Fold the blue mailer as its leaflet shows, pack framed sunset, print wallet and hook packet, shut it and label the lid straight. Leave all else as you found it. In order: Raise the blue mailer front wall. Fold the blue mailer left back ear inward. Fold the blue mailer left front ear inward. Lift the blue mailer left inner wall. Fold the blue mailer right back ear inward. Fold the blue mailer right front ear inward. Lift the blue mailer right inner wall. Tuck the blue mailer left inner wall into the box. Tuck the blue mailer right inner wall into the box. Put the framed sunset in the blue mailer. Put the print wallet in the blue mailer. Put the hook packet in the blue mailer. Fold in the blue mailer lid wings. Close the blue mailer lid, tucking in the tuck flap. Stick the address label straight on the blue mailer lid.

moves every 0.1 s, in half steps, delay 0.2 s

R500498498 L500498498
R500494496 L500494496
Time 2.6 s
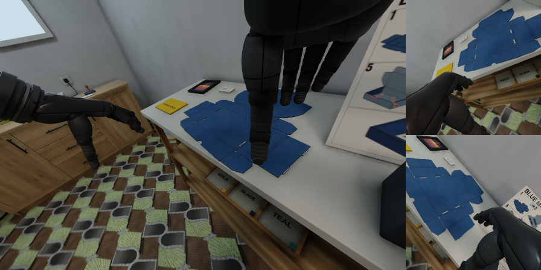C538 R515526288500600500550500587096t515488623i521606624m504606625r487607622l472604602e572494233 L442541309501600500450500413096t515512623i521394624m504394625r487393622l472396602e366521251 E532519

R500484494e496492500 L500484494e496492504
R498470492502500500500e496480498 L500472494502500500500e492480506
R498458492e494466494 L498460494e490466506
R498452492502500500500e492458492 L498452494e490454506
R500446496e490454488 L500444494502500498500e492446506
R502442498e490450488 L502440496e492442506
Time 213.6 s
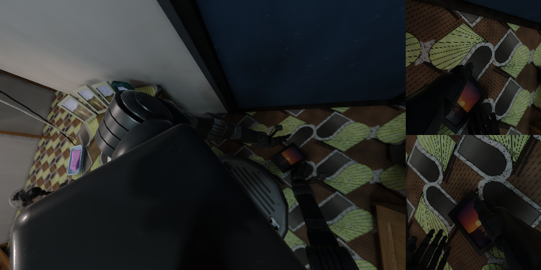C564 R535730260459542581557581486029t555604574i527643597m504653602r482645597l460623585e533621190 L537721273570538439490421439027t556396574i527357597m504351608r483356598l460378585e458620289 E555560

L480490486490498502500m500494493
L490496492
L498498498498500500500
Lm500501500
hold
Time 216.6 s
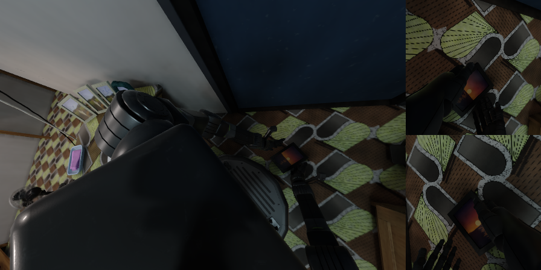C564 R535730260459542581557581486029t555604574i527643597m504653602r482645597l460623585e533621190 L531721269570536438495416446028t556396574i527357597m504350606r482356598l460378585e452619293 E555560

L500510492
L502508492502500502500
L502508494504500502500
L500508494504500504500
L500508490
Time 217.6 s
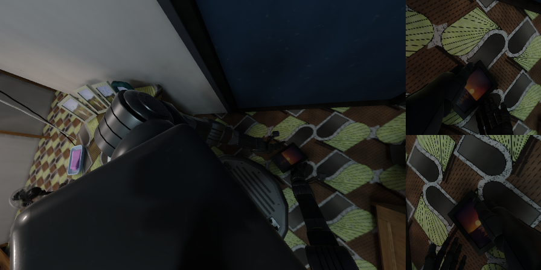C564 R535730260459543581557581486029t555604574i527643597m504653602r482645597l460623585e533621190 L532726265568542440498419442028t556396574i527357597m504350606r482356598l460378585e455621285 E555560

L500506496
L502506496
L500506498
L502506498
L500506498
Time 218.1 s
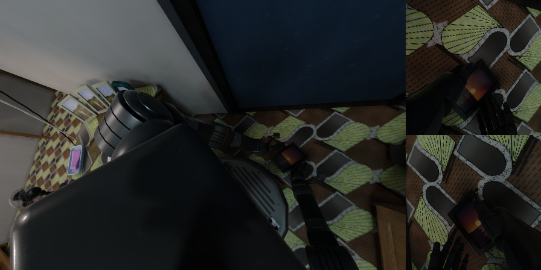C564 R535730260459543581557581486029t555604574i527643597m504653602r482645597l460623585e533621190 L532728264568543440499419441028t556396574i527357597m504350606r482356598l460378585e458621282 E555560

L500508496
L500506498
L502502498
hold
hold
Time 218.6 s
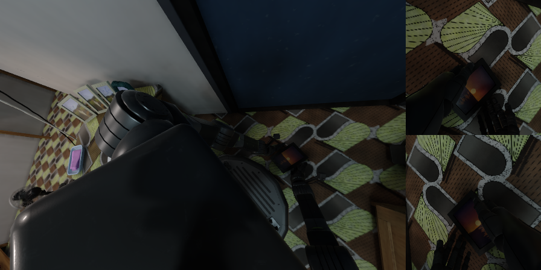C564 R535730260459543581557581486029t555604574i527643597m504653602r482645597l460623585e533621190 L532730264568543440499419441028t556396574i527357597m504350606r482356598l460378585e463621281 E555560

hold
L500498498
R498498502 L504500498
L506500496
R498498504 L508498496
L506498494
R498498504 L506498494
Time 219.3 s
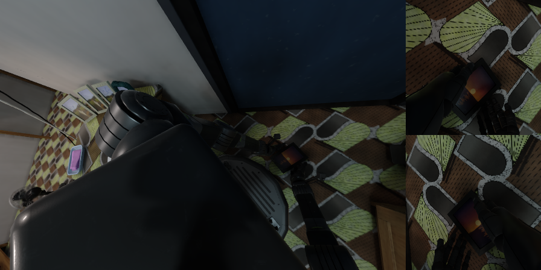C564 R535730261459543581557581486030t555604574i527643597m504654602r482645597l460623585e533621190 L533730264568543440499420441028t556396574i527357597m504350606r483355597l460378585e465621280 E555560

R500498500 L500498500500500500500
Lr500501502
L496494500496502494500
Lm500495494r499499499
Lm499495493
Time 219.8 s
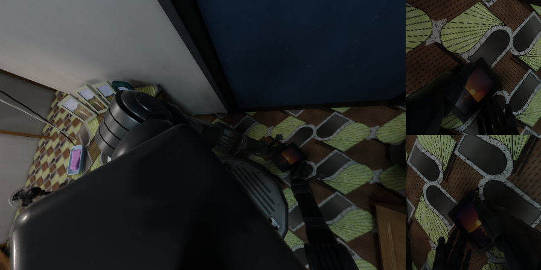C564 R535731261459542581557581486029t555604574i527643597m504653602r482645597l460623585e533621191 L534731264566547442502421439027t556396574i527357597m505351607r483357599l460378585e466621279 E555560

L498492498m499494492
Lm499494491r498498497
R500496500 L496490498m498494491r497497497
R500494500 L496486498m498494490r497497497
L498486498494502490500m498494489r497497497
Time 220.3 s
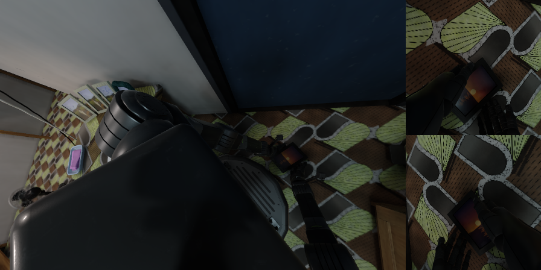C564 R535731261459542581557581486029t555604574i527643597m504653602r482645597l460623585e533621192 L534732264566548442503421439027t556396574i527357597m505351607r484357599l460378585e467621278 E555560

R498496502 L498488498m498495490r497498497
R498496502 L500490496m499494491
L500492494m500497498r499499499
R498496502 L502492494m501502504r501498497
R496498502 L502494494m501502505r502498498
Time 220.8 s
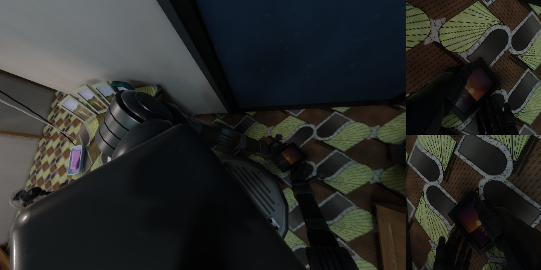C564 R534730261459542581557581486029t555604574i527643597m504653602r482645597l460623585e533621189 L533730263567545441500420440031t556396574i527357597m503344596r480355598l460378585e465621279 E555560

Lm501503505r502500500
R498498502 Lm500502504r501501501
Lr501501501
Lm500501501
Lr501499498
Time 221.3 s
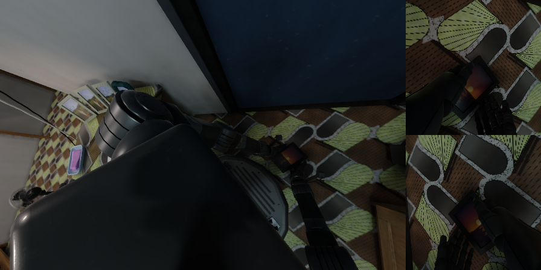C564 R534730261459543581557581486030t555604574i527643597m504654601r482645597l460623585e532621190 L534730262567544440499420441030t556396574i527357597m504346601r482355597l460378585e465621279 E555560

R498498500m500498502
R500498498
R504496496 L502496498r500499497
R506496494m499498503 L504496496r500499497
R506496494 L506496494r500499496
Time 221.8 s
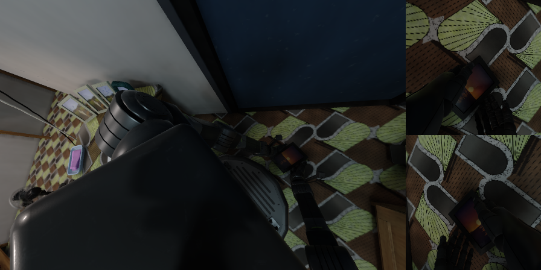C564 R534730261459543581557581486030t555604574i527643597m505654601r483645597l460623585e532621190 L534730262567544440499420441029t556396574i527357597m504347602r483356599l460378585e465621279 E555560

R506498494 L504496494r500498495
R506498496m500499501 L506496494r500497494
R506498494m500498502 L506496494r500500499
R506496496m500500499 L506496494m500501501r500502503
Lr500502504
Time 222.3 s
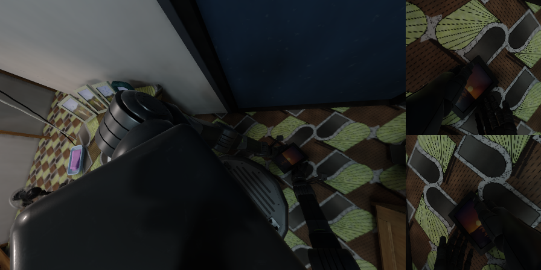C564 R536730260459543581557581486029t555604574i527643597m504653603r483645597l460623585e534621189 L535730261567543440499419441030t556396574i527357597m504346601r482353593l460378585e466621278 E555560

Lm500501502r500502504
Rm501500500 Lr500501502
Rm501499501 Lm500501501
hold
R498498498m500499502 L498498498
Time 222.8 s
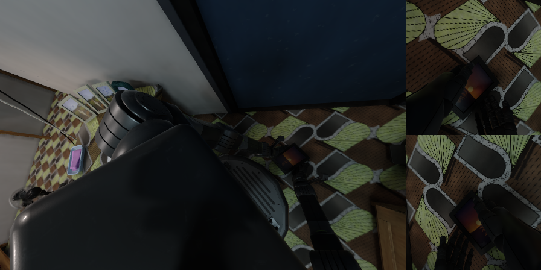C564 R537729260459542581557581486029t555604574i527643597m504653601r483645597l460623585e535621188 L536730261567544440499420441029t556396574i527357597m504346602r482355597l460378585e466621278 E555560

R498500498m500499502 L498500498
R498502500m500499501 L500502498
hold
R496498504 L502498498
R496498504 L502496496
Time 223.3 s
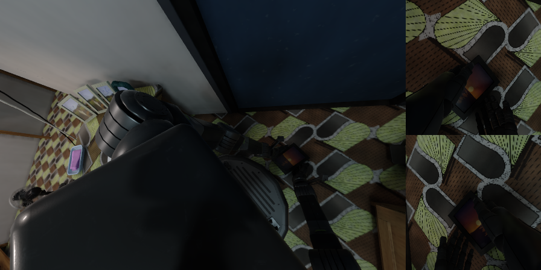C564 R537730260459543581557581486029t555604574i527643597m505653602r483645597l460623585e534621188 L536730260567544440499420441029t556396574i527357597m504347602r482355597l460378585e468621277 E555560

R496498504m500499502 L504496494m500499500
hold
Rm499498502r500500499 Lm500501501
Rm499499502 Lm500500499
Rm499498502r500499500
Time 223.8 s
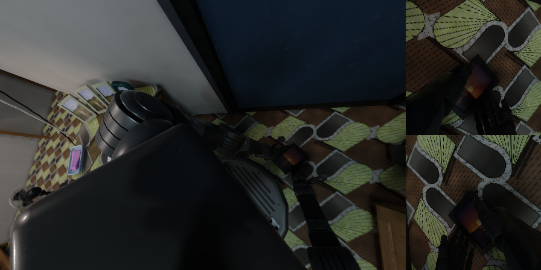C564 R536730260459543581557581485030t555604574i527643597m505654601r483646597l460623585e534621190 L536730260567544440499420440030t556396574i527357597m504345601r482354596l460378585e469620276 E555560

Rm499497503 Lm500502502
R496496502m499498502r500499502
R494496506m499497503 Lr500502503
R492496508m499497504 Lm500502503
R490498510
R490496512m500496505 L500494498r500502502
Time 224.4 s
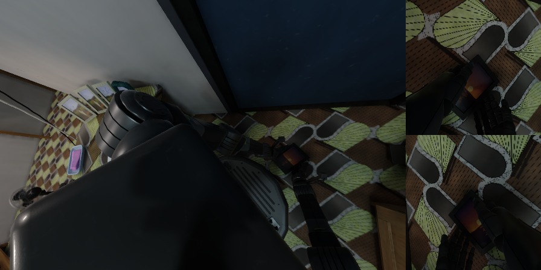C564 R536730260459543581557581485030t555604574i527643597m504655600r482646596l460623585e534621190 L536730260567544440500420440030t556396574i527357597m504346600r482354596l460378585e469620276 E555560

R488496512 Lm500503503r500501501
R488494514r499498503 Lr500502502
R486494514r499497503 Lm500503504r500503504
R488494512m499495506 Lr500504504
Rm500494507r500496504 Lm500504505r500504504
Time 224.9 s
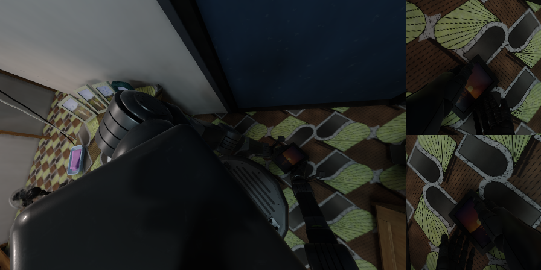C564 R535730262460544580557580484031t555604574i527643597m504656599r483647595l460623585e532621191 L536730261567545441500420440030t556396574i527357597m504345600r482354596l460378585e469621277 E555560

Lr500503504
Rm500493508r500496505 Lm500504504r500504505
hold
R500496500502500502500m500492509r500495506 L500498500500500500500r500505505
Rm500492509 Lr500504504
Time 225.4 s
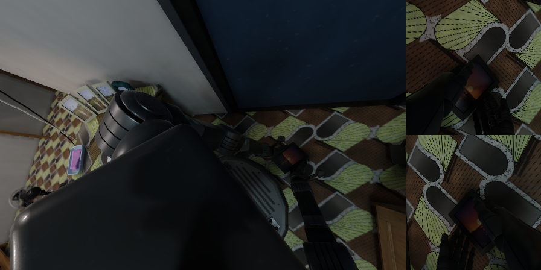C564 R535731262460545580558580484031t555604574i527643597m504656599r482647595l460623585e532621192 L536731261567546441501421439030t556396574i527357597m505346601r482354596l460378585e469621276 E555560

Rm500492509 L500494498
Rm500493507 Lm498500500
Lr496500500
Lm494500500r495500500
R494492508506498504500 L512478516m491501502
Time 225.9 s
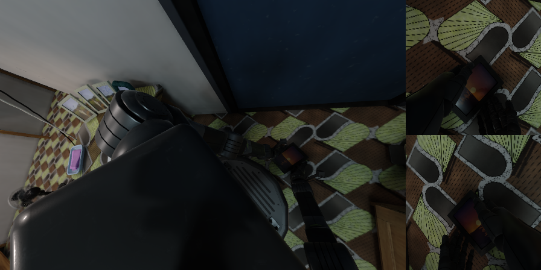C564 R536731262461545580558580483029t555604574i527643597m504653603r482644599l460623585e533622192 L536733261563552442503424435028t556396574i527357597m511349604r488357600l460378585e472620273 E555560

R494488508r500498502 L514474520m488502503r489501502
R494486510m500494506 L516468522m485502504r486502503
R492482512r500498502 L518462524m484503505r485503504
R494478512 L518458524m485505506r486504504
R496472510r501498502 L512456516m487504504r488504503
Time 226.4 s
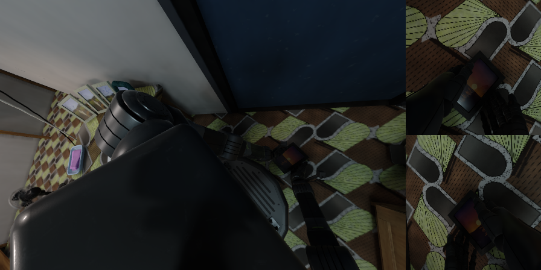C564 R535730262460544580557580484029t555604574i527643597m504653602r482644598l460623585e533621190 L534733258560553441500425433030t556396574i527357597m514345599r492354595l460377585e470621271 E555560

R500468508r501499501 L510456502m493504504
R502464508 L510456502m494505504r495503503
R504462510r500500501 L512456502m498504504r499503503
R506460512r500500501 L512454506m501504504r501503503
R508458514m500496505r500499501 L514454508m504504505r504502503
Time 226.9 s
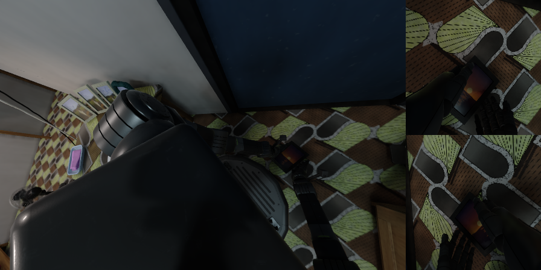C564 R536724263460544580557581485029t555604574i527643597m504652603r483644598l460623585e536621182 L537726262566548442502422438029t556396574i527357597m494346601r473356597l460377585e457622276 E555560

R510458514r500496504 L514456510m505504505r505502503
R508462512m500496504r500499500e516494480 L512460508m505503505r505502503
R506466510m500496504r500501498e510496484 L510466506m504503505r504502503
R502474508r500502497e508496488 L508474502m504504504r504502503
Rm500498502r500502496e508498496 Lm504504504r504502503
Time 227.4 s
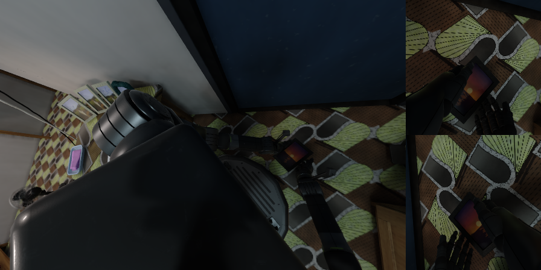C564 R539716265460544580557581485028t555604574i527643597m504651605r483642601l460623585e542620175 L539716265567547442502421438029t556396574i527357597m497347602r476356598l460377585e449622278 E555560

R496494504m500498501r499502496 Lm505503503r505502502
Rm500498502r499502496 Lm505502502r505501501
Rm500498502r500501496 Lm505501501
Rm500497504r500501495 Lm503501500r502500501
Rm500497504r500501495 Lm502501499
